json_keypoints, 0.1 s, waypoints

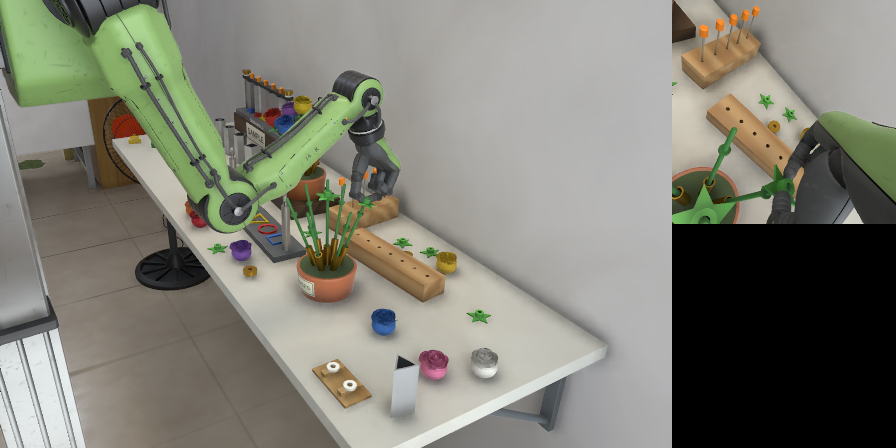R 495 -151 1027, -29 -11 -95, 94 18 -31, 7, tips 18 31 107, 18 62 108, 6 44 63, -10 43 56. Base. Camera -121 -960 1492, 50 74 -45, 83 -55 2
{"arm": {"points": [529.7, -137.9, 1140.8, 482.3, -153.0, 1030.8, 507.2, -148.3, 1022.7], "thumb": [17.9, 31.3, 106.5], "index": [17.8, 61.7, 108.0], "middle": [6.4, 44.3, 63.3], "ring": [-10.2, 42.6, 55.5]}, "base": [0.0, 0.0, 0.000]}

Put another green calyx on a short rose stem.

{"arm": {"points": [525.5, -134.8, 1129.3, 481.3, -149.7, 1018.2, 500.0, -145.9, 1012.1], "thumb": [17.7, 36.5, 103.3], "index": [18.9, 54.8, 104.7], "ring": [-10.1, 42.1, 56.2]}, "base": [-0.2, 0.0, -0.001]}
